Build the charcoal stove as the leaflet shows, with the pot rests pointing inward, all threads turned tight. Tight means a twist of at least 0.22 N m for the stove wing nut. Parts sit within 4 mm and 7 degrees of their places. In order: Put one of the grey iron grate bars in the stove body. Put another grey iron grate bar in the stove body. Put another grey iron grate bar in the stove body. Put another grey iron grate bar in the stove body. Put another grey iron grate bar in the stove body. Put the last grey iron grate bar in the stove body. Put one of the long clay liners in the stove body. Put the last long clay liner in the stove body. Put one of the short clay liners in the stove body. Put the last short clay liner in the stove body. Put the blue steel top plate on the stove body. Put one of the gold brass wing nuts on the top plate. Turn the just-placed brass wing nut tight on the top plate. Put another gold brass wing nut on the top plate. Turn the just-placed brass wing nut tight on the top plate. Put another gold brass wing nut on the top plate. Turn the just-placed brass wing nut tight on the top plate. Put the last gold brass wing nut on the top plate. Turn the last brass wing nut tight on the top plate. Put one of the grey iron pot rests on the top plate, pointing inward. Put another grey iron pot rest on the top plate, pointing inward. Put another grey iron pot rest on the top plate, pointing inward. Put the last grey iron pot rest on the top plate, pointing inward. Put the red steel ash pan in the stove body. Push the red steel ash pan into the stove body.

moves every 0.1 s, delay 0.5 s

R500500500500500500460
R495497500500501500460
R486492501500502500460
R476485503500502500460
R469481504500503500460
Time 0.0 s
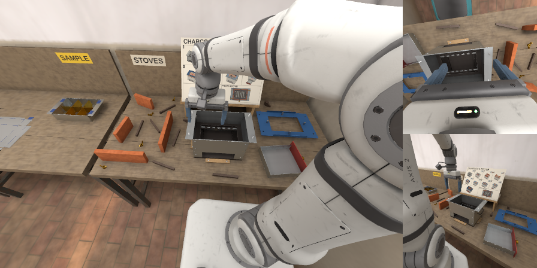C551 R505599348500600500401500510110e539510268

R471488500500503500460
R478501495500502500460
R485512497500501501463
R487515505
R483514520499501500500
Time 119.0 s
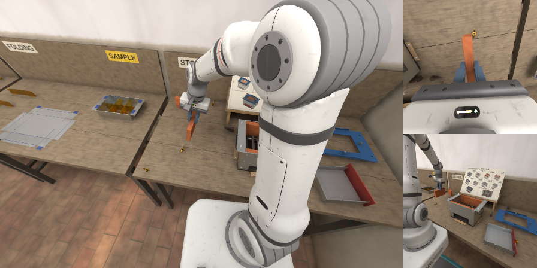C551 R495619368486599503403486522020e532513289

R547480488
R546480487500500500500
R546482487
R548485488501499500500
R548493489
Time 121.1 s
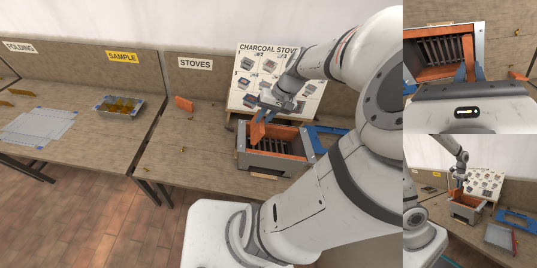C551 R556606351482598503403482519020e542510269

R499521500
R499515500
R499511500
R500508499
R500506499
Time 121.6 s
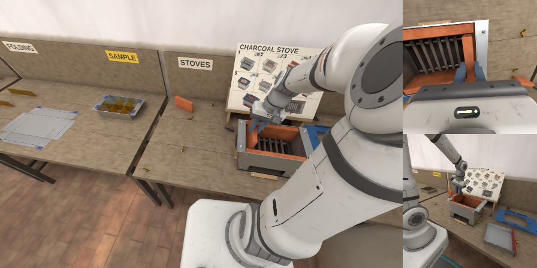C551 R554621351482598503403482519020e544510277

R500503500
R500501500
R500500500501500500500
hold
hold
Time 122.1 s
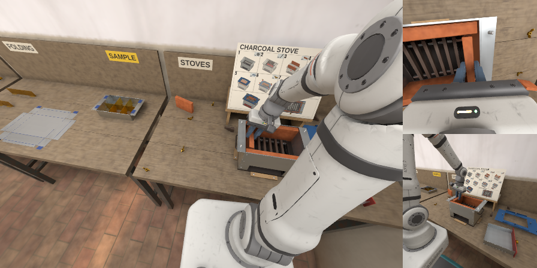C551 R554628351482598503403482519020e545511281

R500499500500500500500
hold
hold
hold
R500500500500500500510
R500500500500500500505
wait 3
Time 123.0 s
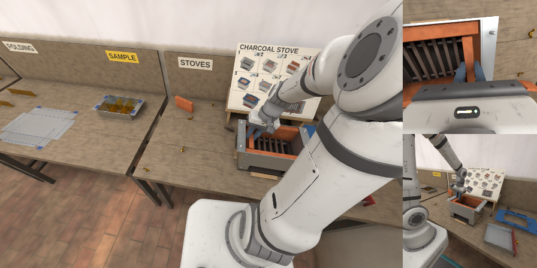C551 R554629352482598503403482519020e545511281

hold
R500492500
R499483500501500500517
R496474503501499499500
R490472508500497499500
R478477518500494499500
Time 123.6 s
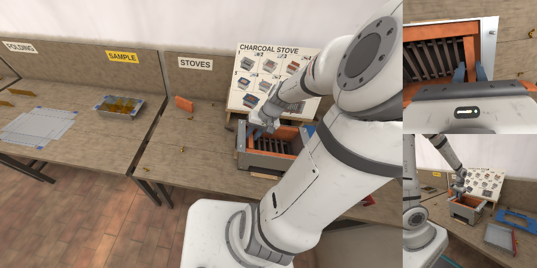C551 R554629352482598503403482519025e545511282

R466484527500491499500
R459489532500489499500
R457493535500488499500
R457496536500487498500
R457499537500487498500
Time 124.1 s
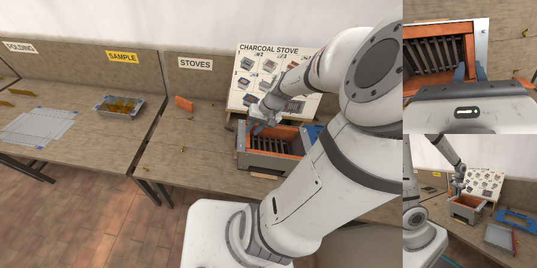C551 R551618354483599503403483516025e543510277

R459503539500486498500
R461508539501486499500
R463512540501486499500
R464515540501485498500
R466518542501484498500
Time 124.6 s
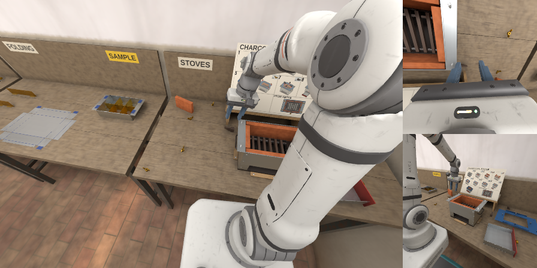C551 R530614371486599499401486495042e539513291

R466519542501484498500
R467519541502484499500
R467519541502484499500
R467519541502483498500
R466519542502482498500
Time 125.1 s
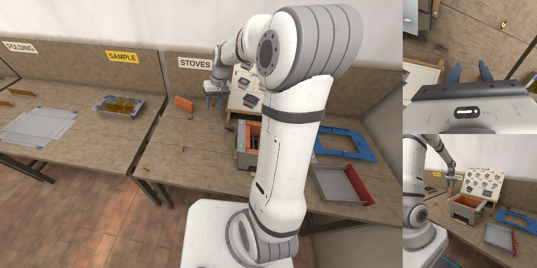C551 R511619392491600497405490470042e530523313

R465518541503481498500
R466517541503480498500
R467515540503480498500
R470514537503482499500
R478511527503487500500
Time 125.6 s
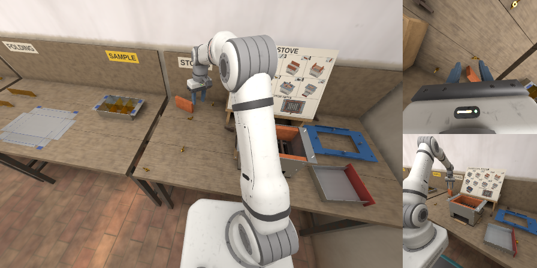C551 R493629413495600496418494443042e519542333

R487507516502492500500
R494503507501496500500
R497503503
hold
hold
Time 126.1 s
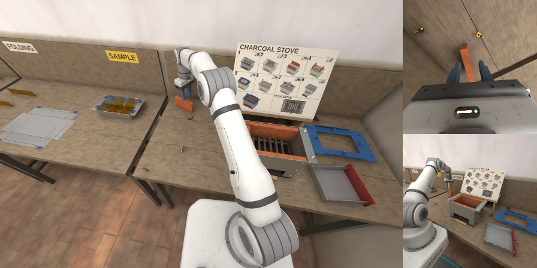C551 R478637432499600499439499421042e509563346

hold
R501508500
R502516501500500499500
R501519501
R500514500
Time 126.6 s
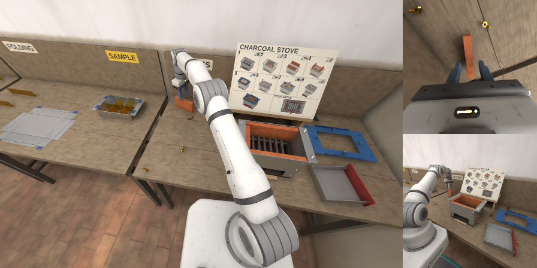C551 R474639437499600500446500416042e507572350

R500509499
R500505499
R500502500
hold
hold
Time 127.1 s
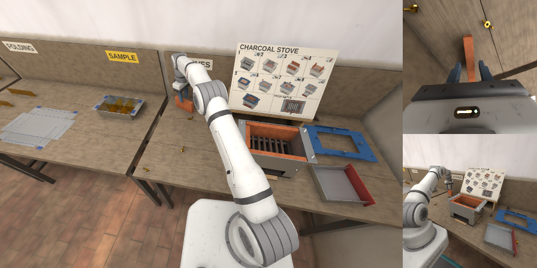C551 R475646437500600500446501416042e506574350

hold
R500500500500500500460
R500500500500500500460
R500500500500500500460
hold
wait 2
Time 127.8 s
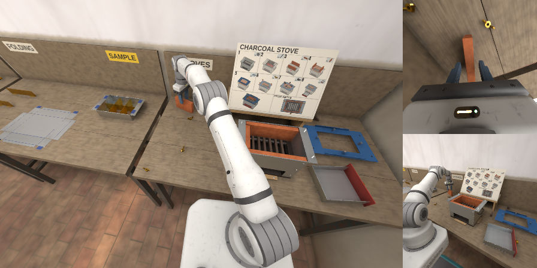C551 R475647437500600500446501416042e506574350

R502495498
R505487495
R513477488500502500500
R522470479501505500500
R530467473501506500500
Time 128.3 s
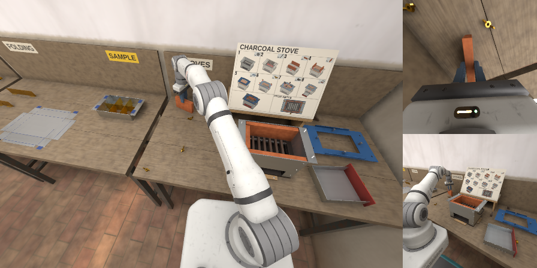C551 R475647437500600500446501416020e506574351

R532466471501506499500
R532467471500506499500
R532467471500506499500
R533467471500506499500
R532467471501506499500
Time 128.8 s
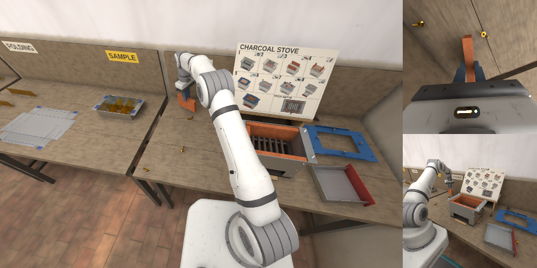C551 R483637429500600501441501419020e512556343

R532468471501507499500
R533467471500507499500
R533468472500508499500
R534470472501509499500
R535472471501511499500
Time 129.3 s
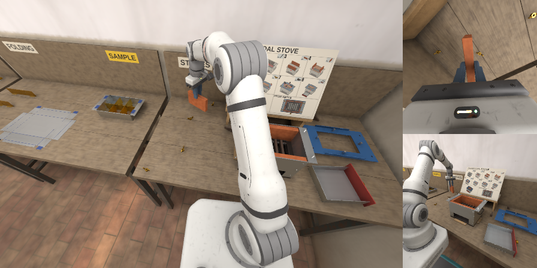C551 R499621414502600502433503426020e522535327

R537474470501514498500
R539477470501517498500
R540479471501519497500
R542482471501522497500
R543485471501525496500
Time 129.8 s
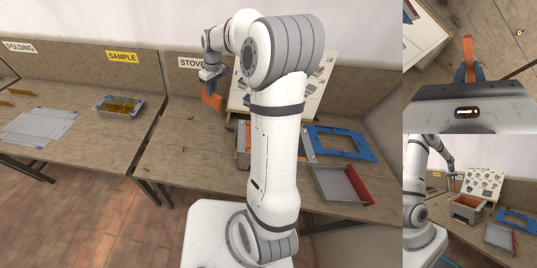C551 R515607401503600503424505436020e529524313

R544488471501527496500
R544490471501527496500
R545493471500524496500
R545496470500520496500
R545500470500517497500
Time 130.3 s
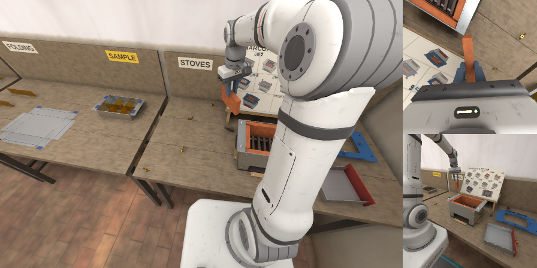C551 R538597384510599503405510469020e538514292

R544502470499513498500
R544505471499509498500
R544507472500506498500
R543508471500503499500
R543509471
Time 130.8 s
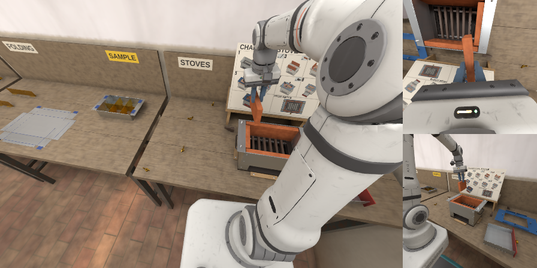C551 R560595368516599499402516509020e542511280

R543510473
R542510474
R535508478
R523506485
R513504493
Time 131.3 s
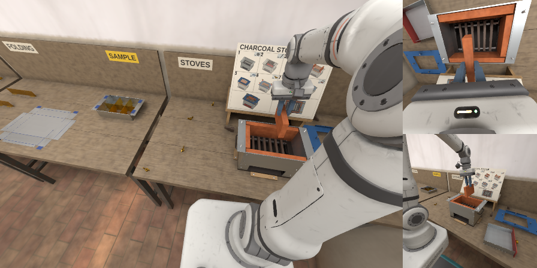C551 R583599353517598497403517518020e544510272

R505504497
R502502499
R500500500
hold
hold
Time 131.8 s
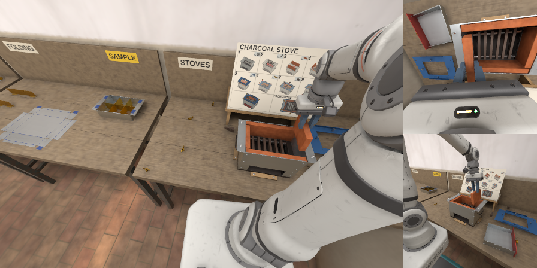C551 R598603343517598497403518518020e545510271

R501506499
R503515499500501499500
R503524499
R503528500
R502531499
R503530499
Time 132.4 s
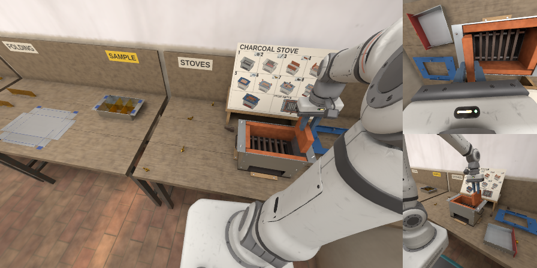C551 R598604343518598497403518518020e545510271

R502525499
R501519499
R500513499
R500510499
R500507500
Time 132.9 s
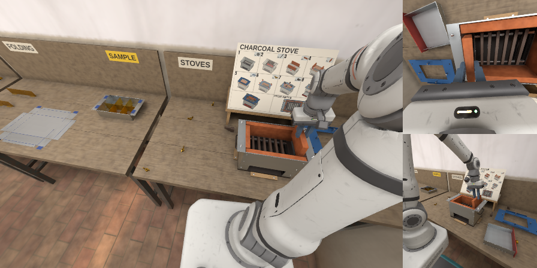C551 R599619343518598496404518519020e549511278

R500505500
R500503500
hold
hold
R500499500
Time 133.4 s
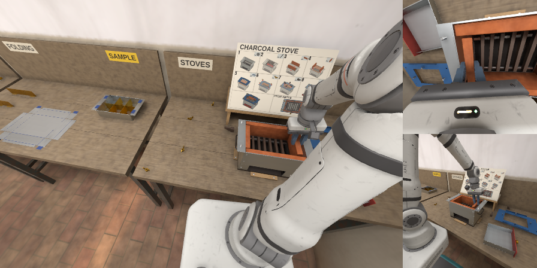C551 R600628342518598497403518519020e552512282

hold
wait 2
R500500500500500500510
R500500500500500500505
hold
hold
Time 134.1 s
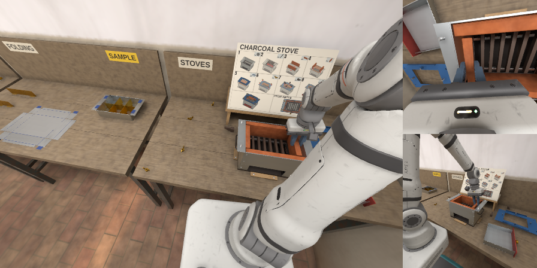C551 R600628342518598497403518519020e552512283

hold
hold
hold
hold
R500493500
R501486500500500500540
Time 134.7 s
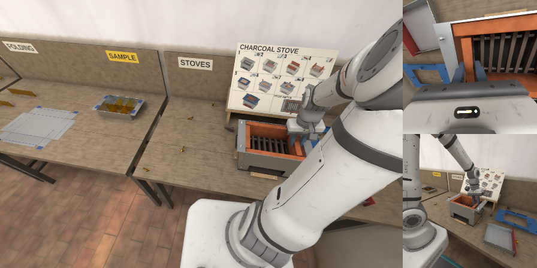C551 R600628342518598497403518519025e552512283

R506479499500502501540
R514477499500505501540
R530480499500511501540
R543485498501517502540
R551491500501522503532
R552497504501526502500
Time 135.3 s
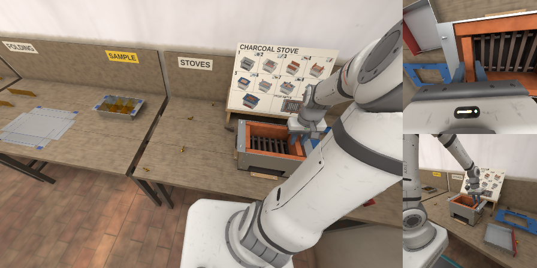C551 R600625342518598497404518519030e551512280

R549508510501532502500
R546518514502536503500
R543524517503538503500
R542525519504539502500
R542525520504539501500
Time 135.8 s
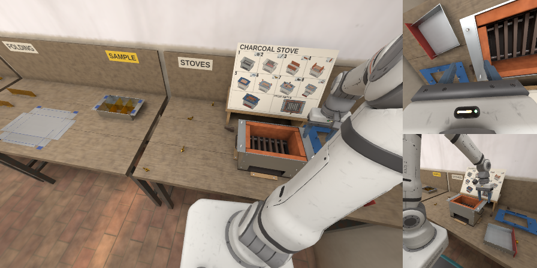C551 R619617342513599494412514545075e560514286

R543526520504537501500
R543525520504532501500
R544523521504527500500
R544522522503520499500
R544521522502515499500
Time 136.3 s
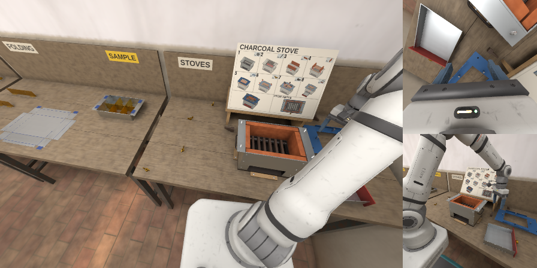C551 R642626350503600493457507590084e582526300

R542519521502511499500
R539517519502509499500
R528513514501506499500
R516509509501504500500
R507505504
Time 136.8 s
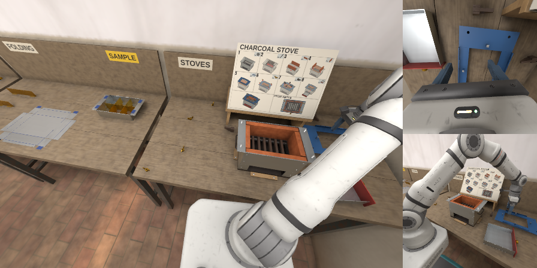C551 R665639360499600498505502600084e600545311

R502503501
hold
R499500500
R500500500
hold
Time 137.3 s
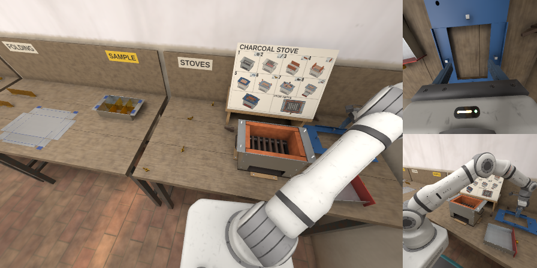C551 R680646368499600500519500598084e609559315

R500501500
R500510500499500499500
R501521500
R501529501
R501530500
R500524500
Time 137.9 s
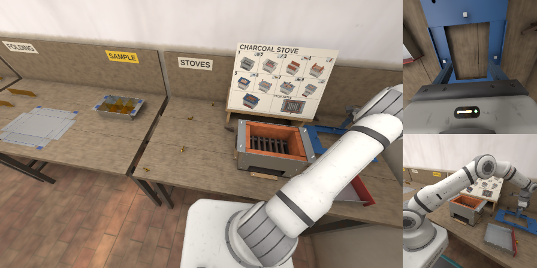C551 R680647368500600500518500598084e609559316

R500518499
R500511500
R500507500
R500503500
hold
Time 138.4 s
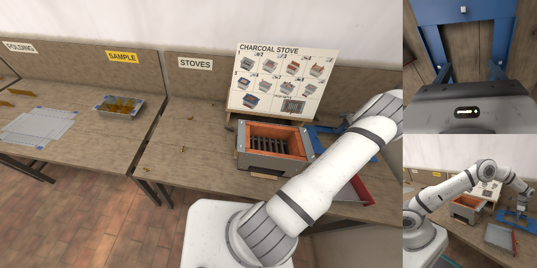C551 R681659368500600499518501598084e612565318

hold
hold
R500501500500501500526
hold
R500501500500500500500
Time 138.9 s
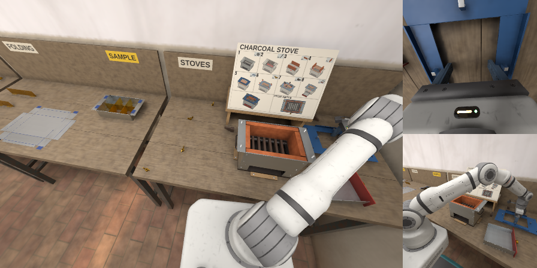C551 R681663368500600500518500598084e612566318

hold
hold
hold
hold
R500498500
R500489500
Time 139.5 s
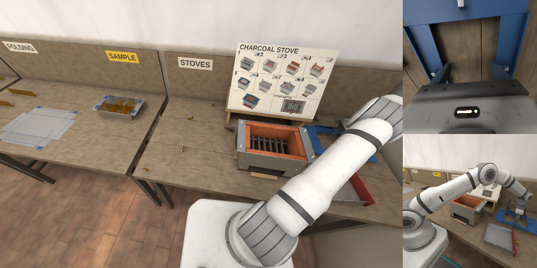C551 R681663368500600499519500598096e612566318

R500477500
R500464498
R500459495
R501458489
R502459482
R502461472
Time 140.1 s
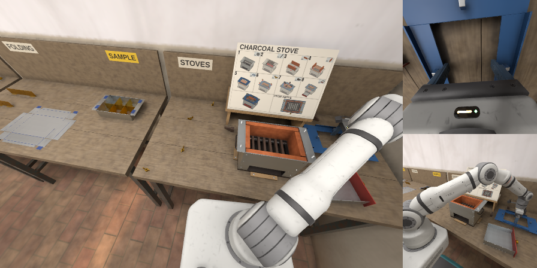C551 R681660368500600499519501598099e611565317

R501464466
R493466465
R484467468
R471470478
R461474487
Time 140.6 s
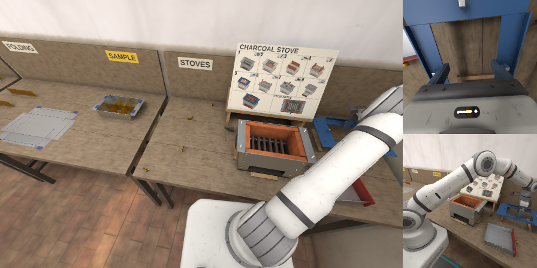C551 R681642362500600500519500598099e609556313

R455478494500500500500
R452479497
R452480499
R452481499
R452482499
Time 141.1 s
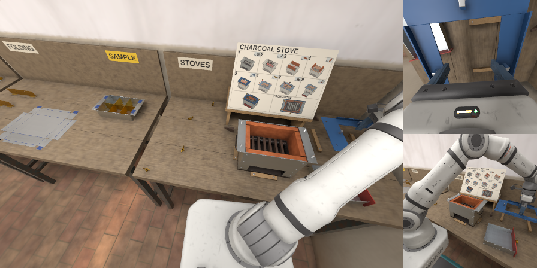C551 R671626347501600500519500598099e597536300

R452482499
R451484499
R451487500
R450491500
R450494500
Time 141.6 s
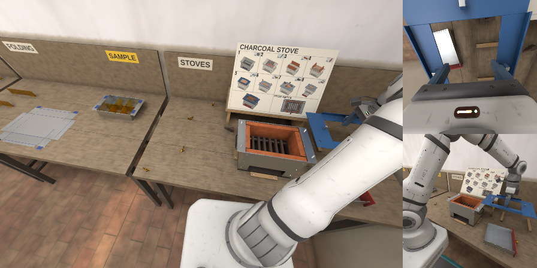C551 R647617346501600500519500598099e578522293

R449498500
R450501501
R450505501
R451508501
R451509501
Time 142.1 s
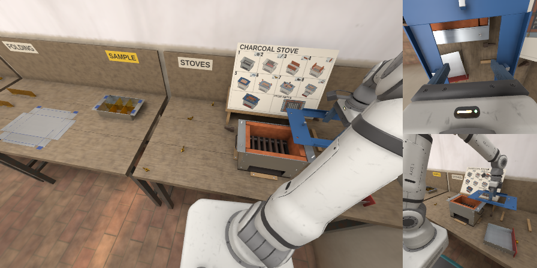C551 R621612346501600500519500598099e562514285

R451510502
R453510501
R457510501
R470508501
R482507501
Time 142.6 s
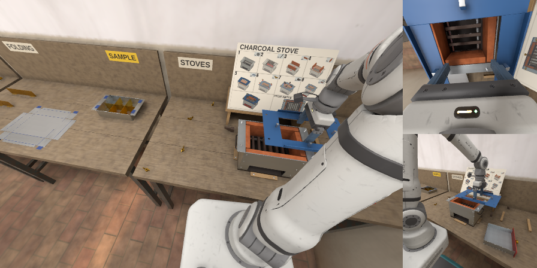C551 R596615346501600500519500598099e551511279

R493504501
R498502500
R500500500
hold
hold
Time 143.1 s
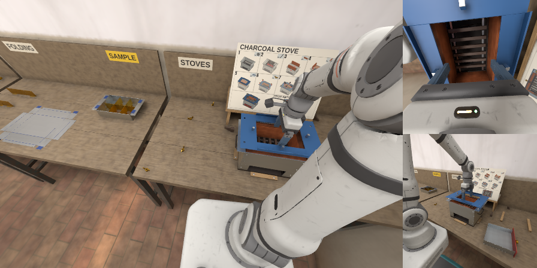C551 R579620347501600500519500598099e546510276

hold
hold
hold
hold
hold
hold
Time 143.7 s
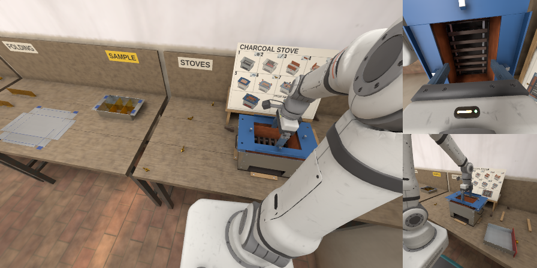C551 R577622347500600500519500598099e546511277

hold
R498502500
R497505500
R498506500499500500500
R500505500
R500506499
R500509499
R500512499
R500515499
R500516499
hold
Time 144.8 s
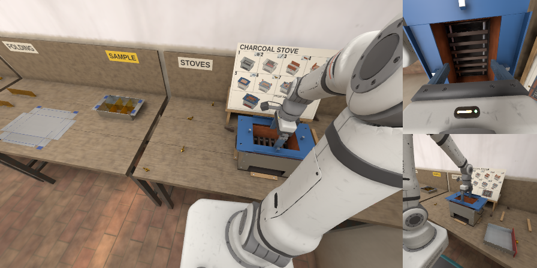C551 R577624348500600500519500598099e547511279

hold
hold
R500513499
R500510498
R500508498
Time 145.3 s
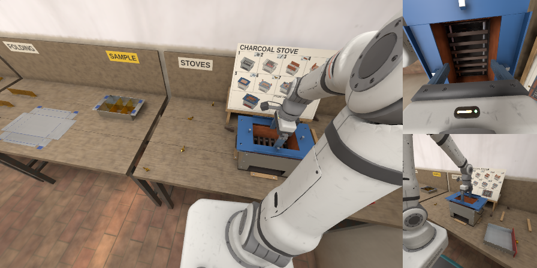C551 R577624348500600500519500598099e547511280

R500507498
hold
hold
hold
hold
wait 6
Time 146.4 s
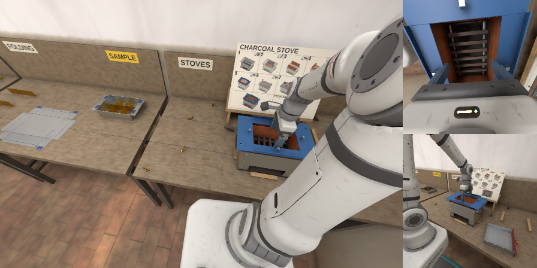C551 R577624347501600500519500598099e547511279

R501508498499501500500
R503510497
R503513497
R503517497
R502520497
R502523497
R502524497
R502525497
R502501502500500500500
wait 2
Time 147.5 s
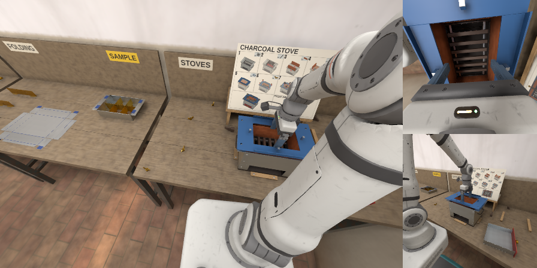C551 R577624348501600500519500598099e548511280

hold
hold
R500497498
R500494497499501500500
R500493498
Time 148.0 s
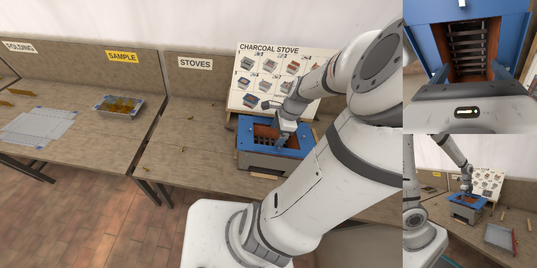C551 R577624348500600500518500598099e547511279

R500494499
hold
hold
hold
R500498500
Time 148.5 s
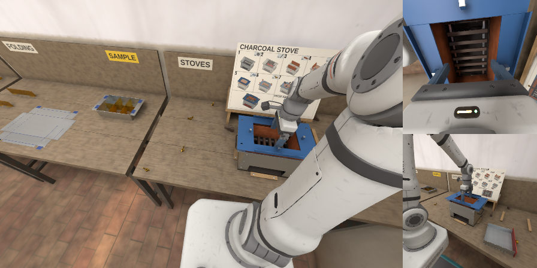C551 R577623347500600499519501598099e547511278

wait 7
R499501500
R498504500
R498506500
R499505500
R500507499500499500500
R500510499
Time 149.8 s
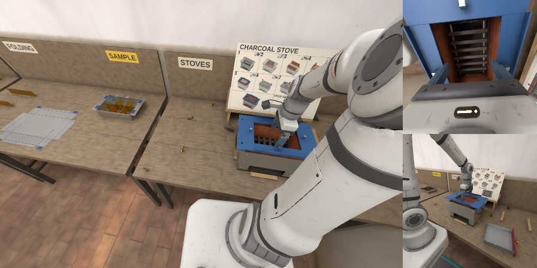C551 R577623347501600499519501598099e547511278

R500512499
R500515499
hold
R500516499
hold
